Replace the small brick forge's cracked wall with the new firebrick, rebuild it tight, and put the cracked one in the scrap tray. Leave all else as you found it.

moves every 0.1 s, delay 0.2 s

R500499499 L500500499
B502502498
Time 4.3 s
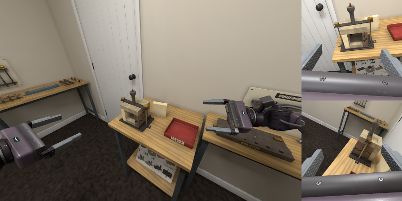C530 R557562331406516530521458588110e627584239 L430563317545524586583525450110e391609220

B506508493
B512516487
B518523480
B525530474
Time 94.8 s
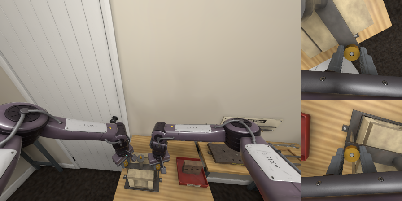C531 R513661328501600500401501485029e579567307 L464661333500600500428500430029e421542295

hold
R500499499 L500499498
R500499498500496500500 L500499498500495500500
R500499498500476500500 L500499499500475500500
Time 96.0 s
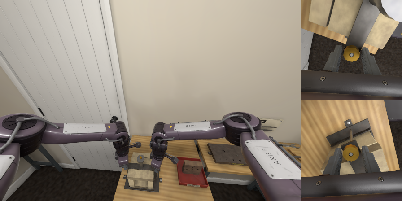C531 R512661328500600500470500405037e576560308 L464661332500600499531499405037e415552294

R500499499500443500500 L500500499500443500500
R500500499500443500500e491484501 L500500499500442501500
R500499498501442500500 L500499499500442501500e501512500
R501498499501442500500 L501499498500443500500
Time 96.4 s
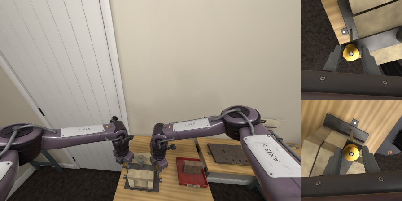C531 R513661328500600500554500416037e574554309 L464661332500600500593500463037e411559292

R500499499500446500478 L501499499501446500478
R501501498500467500500 L500501498500466500500
R500499499501489500500
hold
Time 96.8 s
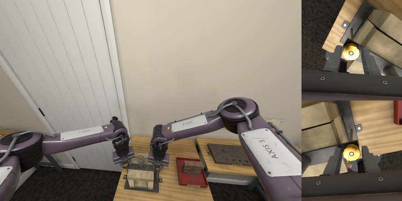C531 R513662328500600500599500485037e569547309 L464662332500600500589500545037e410565291

R501499499500500500500
R500499499
R500499499500503500500 L501499499500503500500
R500499499500520500500 L501499499500520500500
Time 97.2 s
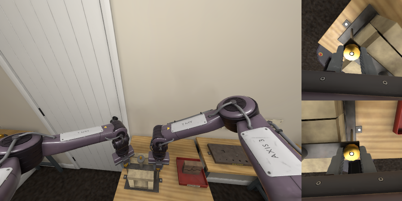C531 R513662328500600500600500495028e569546309 L464662333500600499584500554029e410565291

R500499499500538500500 L501499499500538500500
R500499499500546500500 L501499499500546500500e507488505
R500499499500548500500 L501499499500548500500
R501499499500548501500 L502499499500548500500
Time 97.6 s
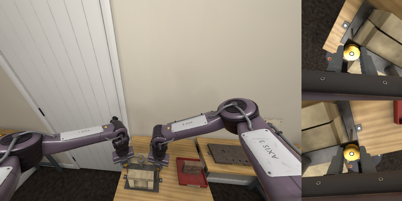C531 R513662328500600501594500466028e571549309 L464662332500600499596500528029e410564291

R501499499500548501500e507513499 L502499499500548500500
R501499498500548500500 L502499499500548499500e506488504
R501499498500547500500 L502499499500548499500
R501499498500548501500 L502499499500548499500
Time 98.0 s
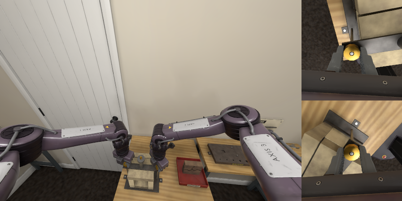C531 R513661328500600500548500412028e574554309 L464661332499600499590500457029e412558292

R501499498500549501500 L502499499500548499500
R502500497499550500500e502511499 L501499498500548500500
R501500497499550500500 L500499498500548500500
R500500497500549500500 L500499498500549500500
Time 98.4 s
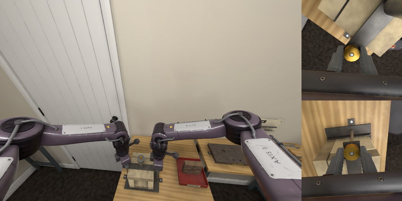C531 R512661328500600501480501402030e577560308 L464661332500600500539500408028e414552293

R500500498500546500500 L500499498500546500500
R499500498500530500500 L500499499500529500500
L499499499500511500500
hold
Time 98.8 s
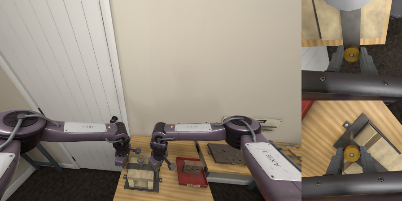C531 R513661328500600501421500439030e578565308 L464661332500600500472500404029e417547294

hold
R499500498500513501500e500500500 L499499500500514500500
R499500498500524501500 L499499500500525500500
R500500498499522500500 L500499499500523500500
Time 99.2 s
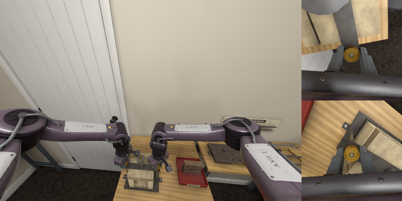C531 R512661328500600501416501446029e578565308 L464661332500600500463499407029e417547294

R499500499499516500520 L501499499500515500519e508494502
R499500499500510500500 L500499499500507500500
hold
hold
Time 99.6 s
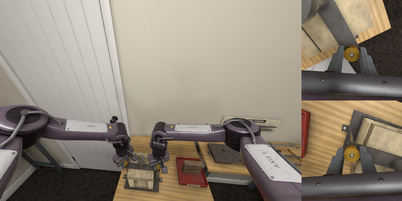C531 R513661328500600500404500472029e578566307 L464661332500600499437499422028e420544295

hold
hold
R500497499 L500498499
R501490499 L500489498
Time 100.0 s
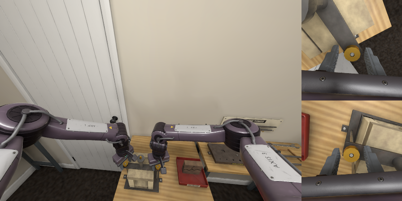C531 R512661328500600500403500475048e578567307 L464661332500600499436499423048e420543295

R501482499 L500478497
R503473495500498500500e503480501 L496469492
R506468491500494500500e506465501 L490466484500498500500
R512473481500488500500 L481472472500496500500
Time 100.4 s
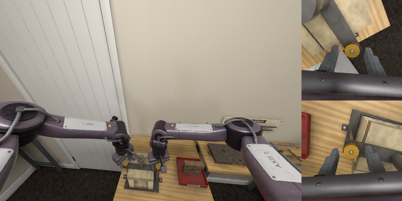C531 R512658328500600500403500476048e579565307 L464657332500600499436499423048e419540293

R519481471500482500500e519477492 L475482462500495500500
R523487467500479500500e521476490 L478489466500495500500e469498480
R523491469500480500500e520480489 L486493477500496500500e477506486
R519494475499484500500 L493497489e487507493
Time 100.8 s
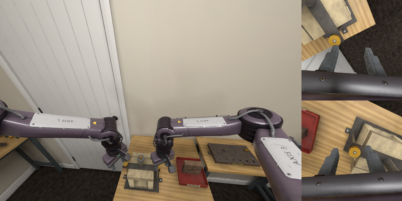C531 R518646320500600501409500459048e586553305 L457645321500600500440500420048e408532285

R513496484499489500500
R507498492500494500500
hold
hold
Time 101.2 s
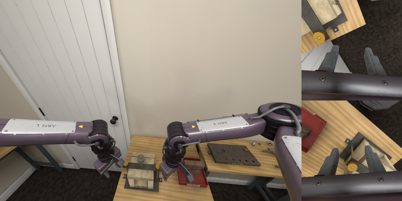C531 R525643311499600500421500438048e594547302 L453643316500600500443500418048e400534282

hold
hold
hold
L500499499
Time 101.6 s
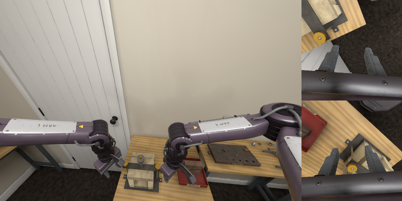C531 R526643310499600500423500437048e594547301 L453643316500600500443499418048e401534281

L499499499
hold
hold
hold
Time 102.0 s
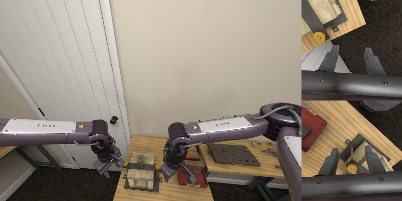C531 R526643310499600500423500437048e594547301 L452643316500600500443499418048e400534281

hold
hold
hold
hold
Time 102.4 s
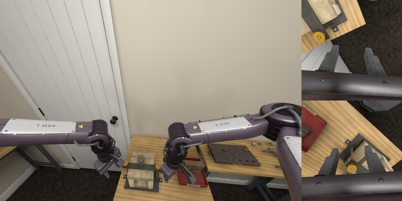C531 R526643310499600500423500437048e594547301 L452643316500600500443500418048e400534281

hold
hold
hold
hold
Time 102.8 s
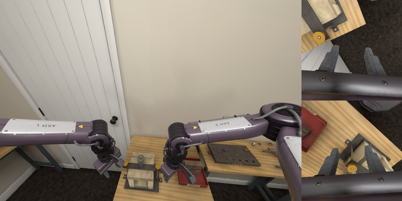C531 R526643310499600500423500437048e594547301 L452643316500600500443500418048e400534281

done
